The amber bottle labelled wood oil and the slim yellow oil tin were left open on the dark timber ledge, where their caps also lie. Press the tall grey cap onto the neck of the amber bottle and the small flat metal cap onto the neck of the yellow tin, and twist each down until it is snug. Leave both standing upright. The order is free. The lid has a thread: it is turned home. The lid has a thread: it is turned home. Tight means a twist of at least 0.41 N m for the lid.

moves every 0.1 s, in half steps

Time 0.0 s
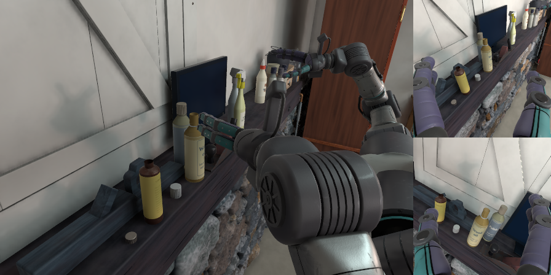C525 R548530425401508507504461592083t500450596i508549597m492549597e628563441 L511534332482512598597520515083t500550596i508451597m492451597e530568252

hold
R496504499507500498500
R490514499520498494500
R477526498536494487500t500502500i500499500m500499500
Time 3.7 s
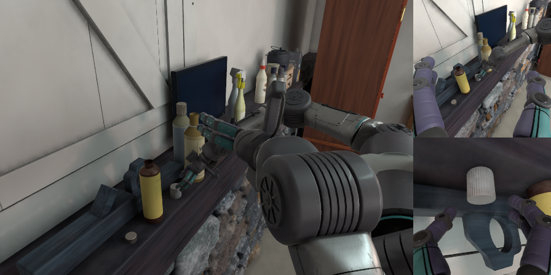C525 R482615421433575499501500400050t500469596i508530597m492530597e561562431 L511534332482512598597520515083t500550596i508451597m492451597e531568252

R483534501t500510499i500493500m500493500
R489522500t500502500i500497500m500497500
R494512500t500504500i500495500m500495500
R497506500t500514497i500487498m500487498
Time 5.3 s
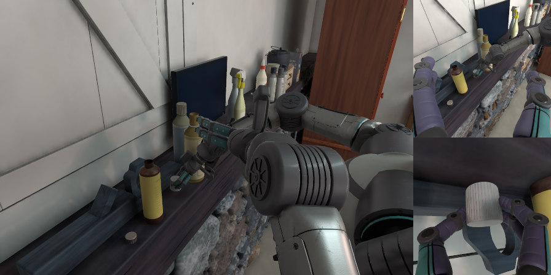C525 R479612421433574499501500400025t500483595i508519596m492519596e560562429 L510539343481516597597517517083t500550596i508451597m492451597e525563255

R500410500e514462505 L494542595491494492500
R500404500 L494542595493494493500
R501404499 L492542597494494492500
R501402501 L491542595493492490500
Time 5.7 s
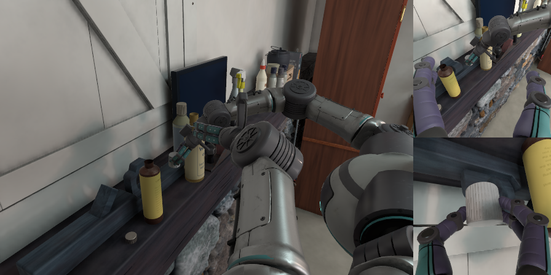C525 R479592421433574499501500400025t500483595i508519596m492519596e563553429 L508549364478524595597512520083t500550596i508451597m492451597e513552270

R503402503500504500500 L492544594491492492500
R506406511500512500500 L492542597493492493500e456490604
R512410519500520500500 L492542597494492492500e463502608
R520418532500530500500 L494542595493492490500e474506607
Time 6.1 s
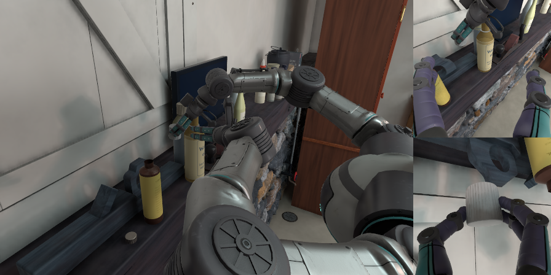C525 R481571424434575505492500400025t500483595i508519596m492519596e564543427 L506559386474531591597507525083t500550596i508451597m492451597e503548293

R526430543500538500500 L492542594491492492500
R530452553500538500500e520478499 L491544595493492493500
R533474555500532500500e522490509 L492544597493492493500
R533494558500528500500e523496516 L494542595493492493500
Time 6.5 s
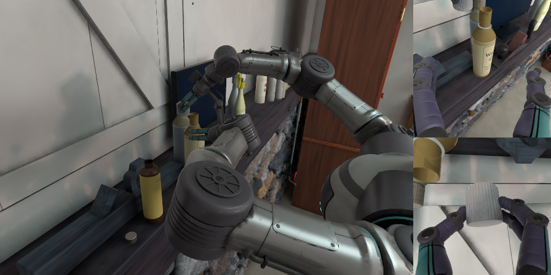C525 R487560435437575522466500406025t500483595i508519596m492519596e569538426 L503569407471538588595503530083t500550596i508451597m492451597e501551316

R530506555500524500500 L492544591495492493500
R524508542501518501500 L492548577507492498500
R517506526501510501500 L491552560521490506500
R507502510500504500500 L490558540534490513500
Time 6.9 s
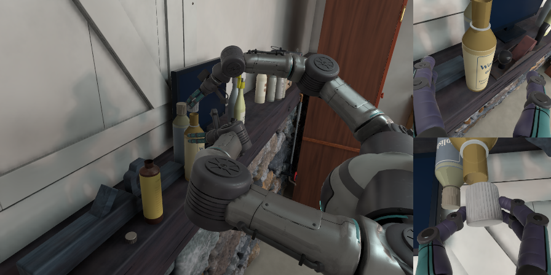C525 R492562445440574531454500411025t500483595i508519596m492519596e573538430 L501580424465534587593500537083t500550596i508451597m492451597e505561332

L491556527542490517500
L494544516536492514500
L497528509525494512500
L499512504513496507500
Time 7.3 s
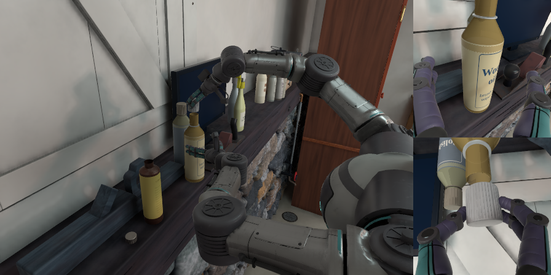C525 R492562445441574531453500412025t500483595i508519596m492519596e573538430 L500589429458507590591500542083t500550596i508451597m492451597e507581336

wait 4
L501498499
hold
L501498499
hold
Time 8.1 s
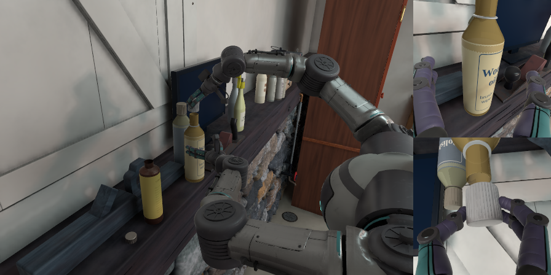C525 R492562445441574531453500412025t500483595i508519596m492519596e573538430 L500590429457505590590500543083t500550596i508451597m492451597e508582336

hold
R501500501497500497500t500527486i500475489 L496500510
R501500501496500496500 L490500523
R500502503495500493500 L483502539
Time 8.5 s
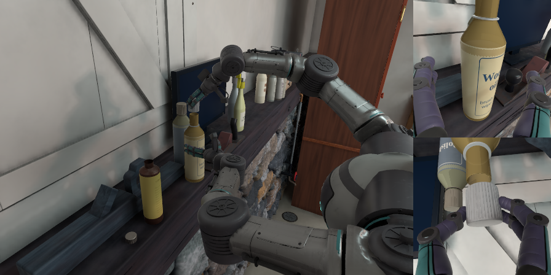C525 R492562445442576530453499412025t500483595i508519596m492519596e572538429 L498590432457505590590500543083t500550596i508451597m492451597e509581338

R502502504494500492500 L477504552t500498500i500502500m500502500
R502500504493500493500 L477502555t500497501i500503501m500503501
R501500501494500495500 L479502549t500489504i500508503m500508503
L484500532t500498500i500502500m500502500
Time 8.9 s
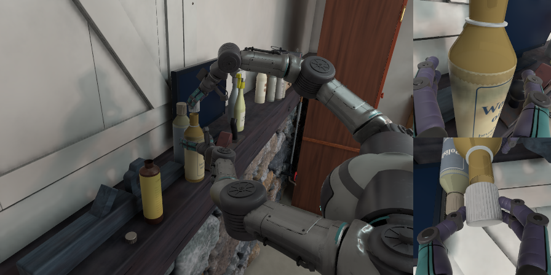C525 R492562446446580526453498412025t500483595i508519596m492518596e570539428 L493590444457505590590500543078t500544598i508455598m492455598e518581349

L492502514t500496501i500503501m500503501
L497500506t500485502i500512502m500512502
Lt500502499i500499499m500499499
Lt500498500i500502500m500502500
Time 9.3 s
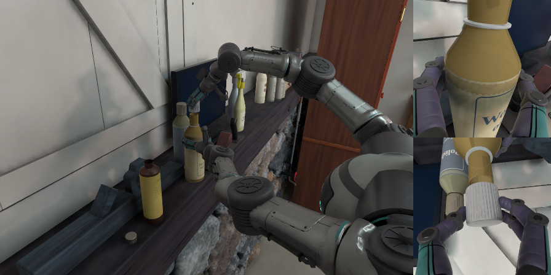C525 R492562446446580526453498412025t500483595i508519596m492518596e570539428 L492591445457505590590500543067t500539599i508460599m492460599e522581352

Lt500489499i500508500m500508500
Lt500503497i500498498m500498498
Lt500503497i500498498m500499498
Lt500500499i500498499m500498499
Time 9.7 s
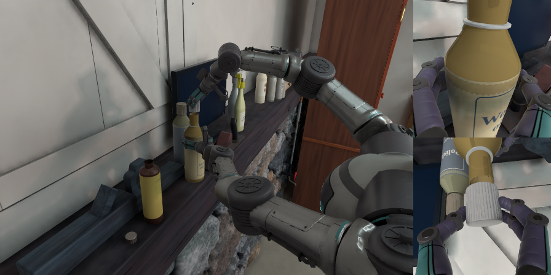C525 R492562446446580526453498412025t500483595i508519596m492518596e570539428 L492590445457505590590500543067t500539597i508460598m492461598e522581352

Lt500481499i500513501m500513501
Lt500467494i500525499m500525499
Lt500504499i500499499m500499499
Lt500493499i500505500m500505500
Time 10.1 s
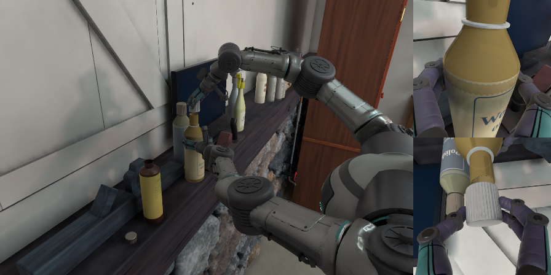C525 R493562446446580526453498412025t500483595i508519596m492518596e570539428 L492591445457505590590500543059t500534597i508464598m492464598e522581352

Lt500478496i500515499m500516499
Lt500466491i500524498m500525498
Lt500468491
L499502499t500467489i500527496m500527496
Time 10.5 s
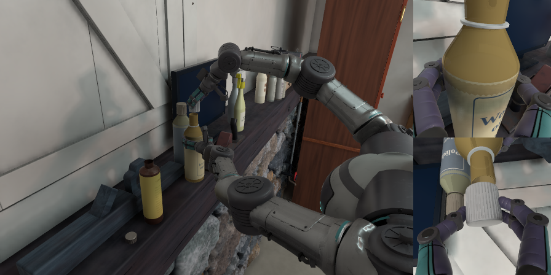C525 R493562446446580526453498412025t500483595i508519596m492518596e570539428 L492591445457505590590500543056t500532596i508465598m492465598e522581352

L499504499
hold
hold
L499504499
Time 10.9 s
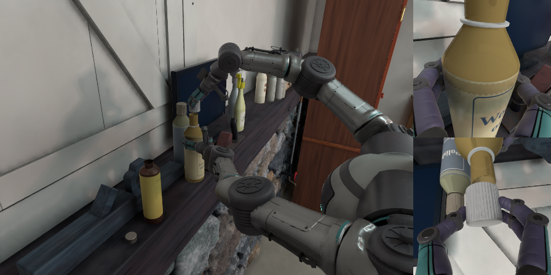C525 R493562446446580526453498412025t500483595i508519596m492518596e570539428 L492591445457505590590500543056t500532596i508465597m492465598e522581352

hold
hold
R497502500
R496506499
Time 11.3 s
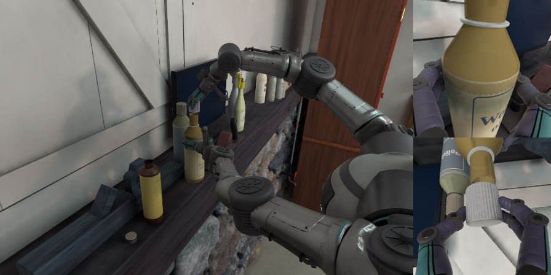C525 R492563446446580526453497412025t500483595i508519596m492518596e569539428 L492591445457505590590500543056t500532596i508465597m492465598e522581352

R497510497t500526487m500476489
R497514497
R499514499
R499510499
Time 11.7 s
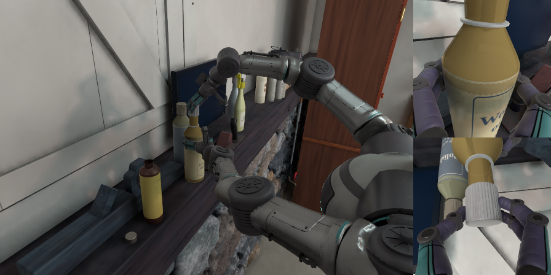C525 R492565445446580526453497412025t500482595i508519596m492518596e570540429 L492591445457505590590500543056t500532596i508465597m492465598e522581352

R499506501
hold
hold
hold
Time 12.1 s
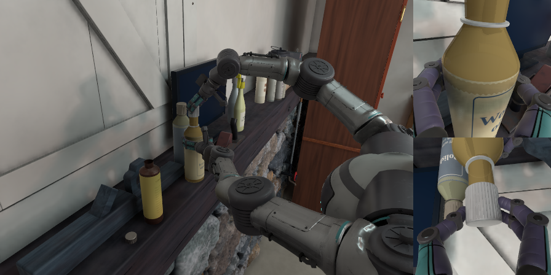C525 R492566446446580526453497412025t500482595i508519596m492518596e570540429 L492591445457505590590500543056t500532596i508465597m492465598e522581352

R499510499
R500520497
R501526499
R500524500t500521491i500481492m500482493
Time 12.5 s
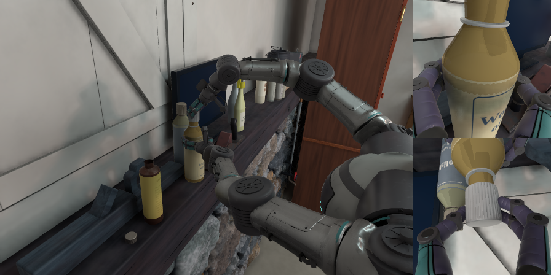C525 R492570445446580526453498412025t500482595i508519596m492518596e570541430 L492591445457505590590500543056t500532596i508465597m492465598e522581352

R499514501t500508498i500493498m500494498
Rt500499500i500501500m500501500
hold
Rt500499500
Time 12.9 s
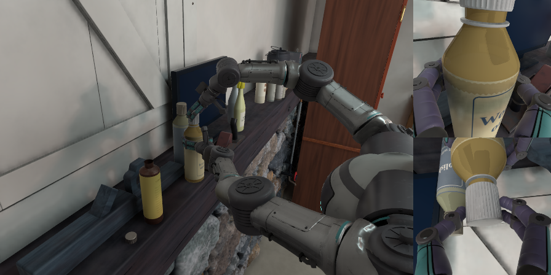C525 R492572446446580526453498412029t500480595i508521596m492520596e570541430 L492591445457505590590500543056t500532596i508465597m492465598e522581352

Ri500501500m500499500
Rt500497500i500502500m500502500
Rt500494500i500505500m500505500
Ri500504500m500505500
